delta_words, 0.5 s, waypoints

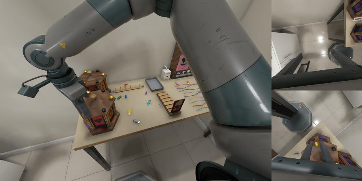R -221 352 245, 0 100 0, -81 0 58, 34. L -624 232 158, 0 100 0, 96 0 28, 128. Base. Head -16 42. Camera 527, 0 67 74, 100 0 0

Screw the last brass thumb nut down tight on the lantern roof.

R right 0 ccw 71 L right 0 tipaway 0 B500500500
